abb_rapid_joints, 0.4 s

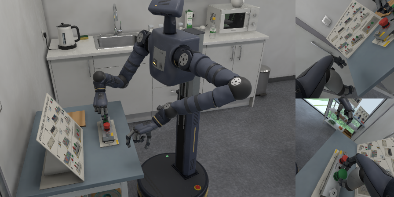R joints 26 16 -32 110 -134 87 158, 460 -30 97, 0 0 -100, 37 93 0, 28, tips 15 23 124, 24 66 126, 6 67 125, -10 43 56, -22 42 51. L joints 22 91 -56 133 1 -34 69, 439 329 122, 34 10 -94, -89 36 -29, 66, tips 15 -6 125, 24 -87 125, 7 -87 125, -10 -40 66, -21 -39 59. Torso joints 745. Base. Camera 873 1213 897, -43 -77 -48, -87 50 -2
T_ROB_R: MoveAbsJ [25.6,16.2,-31.6,110.4,-133.7,87.4,157.8], vmax, fine, tool0;
T_ROB_R: g_MoveTo 28.1;
T_ROB_R: Set_thumb [14.8,23.4,124.4];
T_ROB_R: Set_index [24.1,66.0,125.5];
T_ROB_R: Set_middle [5.6,67.0,125.3];
T_ROB_R: Set_ring [-10.2,43.0,55.9];
T_ROB_R: Set_little [-21.8,41.7,50.8];
T_ROB_L: MoveAbsJ [21.7,90.5,-56.4,132.7,1.2,-34.3,69.2], vmax, fine, tool0;
T_ROB_L: g_MoveTo 65.7;
T_ROB_L: Set_thumb [15.3,-6.1,124.5];
T_ROB_L: Set_index [24.1,-86.8,125.4];
T_ROB_L: Set_middle [6.9,-86.8,125.4];
T_ROB_L: Set_ring [-9.8,-40.1,65.7];
T_ROB_L: Set_little [-21.2,-38.7,59.4];
Set_torso [744.8];
Set_base [0.0,0.0,0.0];

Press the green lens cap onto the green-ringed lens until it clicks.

T_ROB_R: MoveAbsJ [25.3,16.2,-31.7,110.4,-133.9,87.2,157.8], vmax, fine, tool0;
T_ROB_R: g_MoveTo 13.7;
T_ROB_R: Set_thumb [15.9,42.4,119.5];
T_ROB_R: Set_index [22.5,56.3,122.7];
T_ROB_R: Set_middle [5.6,58.2,122.3];
T_ROB_R: Set_ring [-10.3,43.3,55.7];
T_ROB_R: Set_little [-21.4,41.7,50.7];
T_ROB_L: MoveAbsJ [21.7,90.5,-56.4,132.6,1.2,-34.2,69.2], vmax, fine, tool0;
T_ROB_L: g_MoveTo 65.8;
T_ROB_L: Set_thumb [15.4,-6.4,124.5];
T_ROB_L: Set_index [24.0,-86.2,125.3];
T_ROB_L: Set_middle [6.8,-87.0,125.4];
T_ROB_L: Set_ring [-9.8,-40.2,65.8];
T_ROB_L: Set_little [-20.9,-38.7,59.5];
